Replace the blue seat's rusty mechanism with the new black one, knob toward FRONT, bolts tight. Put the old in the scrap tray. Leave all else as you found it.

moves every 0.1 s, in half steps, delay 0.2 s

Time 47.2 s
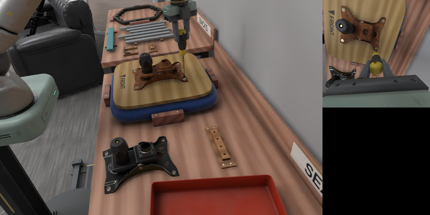C536 R509594484500600500597500523031e427507460

R500500500500618500500
R498500502500616500500
R498500502500616500500
R498500500498610500500
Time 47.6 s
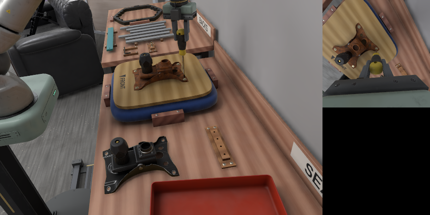C536 R509594484500600501572501430031e424509466

R500508500498568500500
R500514500500516498500
R502510498500454500500
R502504498500406500500
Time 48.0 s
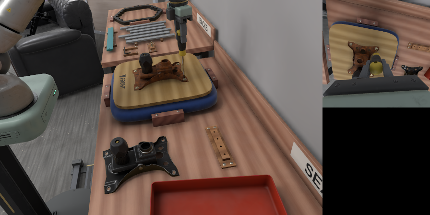C536 R509595484500600500544500410031e423511469

R502502498500386500500
R502502498500382500500
R502502500500382500500
R502502500500382500500
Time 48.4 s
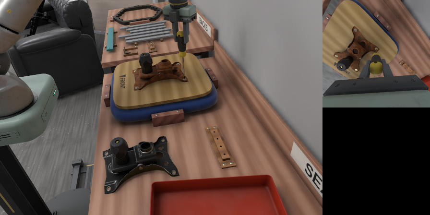C536 R509595484500600500597500474031e425509464

R502502500500382500500
R502502500500382500500
R502502502500382500500
R502502502500382500500
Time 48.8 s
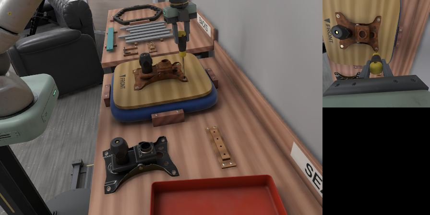C536 R509595484500600500587500550031e428508458

R502502502500382500500
R502502502500382500500
R500502502500384500500
R500502502500384500500
